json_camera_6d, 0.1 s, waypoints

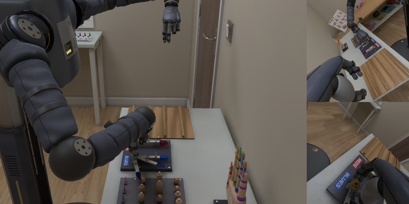R -68 178 1096, -1 89 45, -22 -44 87, 28, tips 15 26 124, 24 69 125, 6 69 125, -10 41 63, -21 38 57. L 60 -283 1370, -1 89 45, 6 -45 89, 30, tips 15 -24 124, 24 -69 125, 7 -69 125, -10 -40 66, -21 -39 60. Camera 699, 0 -89 -45
{"right": {"position": [-0.068, 0.178, 1.096], "rotation": [-0.976, 0.093, -0.197, -0.218, -0.442, 0.870], "gripper": 0.028, "thumb": [0.015, 0.026, 0.124], "index": [0.024, 0.069, 0.125], "middle": [0.006, 0.069, 0.125], "ring": [-0.010, 0.041, 0.063], "little": [-0.021, 0.038, 0.057]}, "left": {"position": [0.060, -0.283, 1.370], "rotation": [-0.998, -0.030, 0.048, 0.057, -0.453, 0.890], "gripper": 0.030, "thumb": [0.015, -0.024, 0.124], "index": [0.024, -0.069, 0.125], "middle": [0.007, -0.069, 0.125], "ring": [-0.010, -0.040, 0.066], "little": [-0.021, -0.039, 0.060]}}

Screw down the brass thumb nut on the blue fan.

{"right": {"position": [-0.068, 0.177, 1.097], "rotation": [-0.880, 0.207, -0.427, -0.475, -0.398, 0.785], "gripper": 0.028, "thumb": [0.015, 0.026, 0.124], "index": [0.024, 0.069, 0.125], "middle": [0.006, 0.068, 0.125], "ring": [-0.010, 0.041, 0.064], "little": [-0.020, 0.038, 0.058]}, "left": {"position": [0.060, -0.282, 1.369], "rotation": [-0.998, -0.031, 0.048, 0.057, -0.452, 0.890], "gripper": 0.030, "thumb": [0.015, -0.024, 0.124], "index": [0.024, -0.070, 0.125], "middle": [0.007, -0.069, 0.125], "ring": [-0.010, -0.041, 0.066], "little": [-0.021, -0.039, 0.060]}}
